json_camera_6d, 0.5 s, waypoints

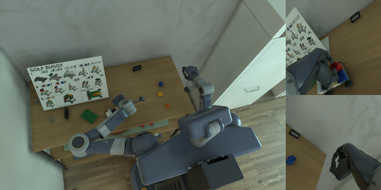R 274 -143 1373, -21 -3 98, -28 -96 -9, 0, tips 17 40 105, 20 51 108, 7 44 67, -10 42 60, -22 40 55. L -132 67 1311, -7 46 88, 48 79 -37, 7, tips 18 -31 107, 18 -62 108, 7 -44 66, -10 -42 59, -22 -41 53. Base. Camera 1268, 9 -47 -88
{"right": {"position": [0.274, -0.143, 1.373], "rotation": [-0.937, 0.290, -0.195, -0.278, -0.957, -0.085], "gripper": 0.000, "thumb": [0.017, 0.040, 0.105], "index": [0.020, 0.051, 0.108], "middle": [0.007, 0.044, 0.067], "ring": [-0.010, 0.042, 0.060], "little": [-0.022, 0.040, 0.055]}, "left": {"position": [-0.132, 0.067, 1.311], "rotation": [0.873, -0.398, 0.282, 0.482, 0.792, -0.375], "gripper": 0.007, "thumb": [0.018, -0.031, 0.107], "index": [0.018, -0.062, 0.108], "middle": [0.007, -0.044, 0.066], "ring": [-0.010, -0.042, 0.059], "little": [-0.022, -0.041, 0.053]}, "base": [0.000, 0.000, 0.000]}

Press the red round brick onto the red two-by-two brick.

{"right": {"position": [0.274, -0.143, 1.373], "rotation": [-0.937, 0.290, -0.194, -0.279, -0.957, -0.085], "gripper": 0.000, "thumb": [0.018, 0.042, 0.106], "index": [0.019, 0.050, 0.107], "middle": [0.007, 0.044, 0.067], "ring": [-0.010, 0.042, 0.060], "little": [-0.021, 0.040, 0.054]}, "left": {"position": [-0.130, 0.061, 1.300], "rotation": [0.873, -0.399, 0.282, 0.483, 0.791, -0.375], "gripper": 0.011, "thumb": [0.017, -0.028, 0.107], "index": [0.018, -0.065, 0.108], "middle": [0.007, -0.044, 0.068], "ring": [-0.010, -0.042, 0.061], "little": [-0.022, -0.041, 0.055]}, "base": [0.000, 0.000, 0.001]}
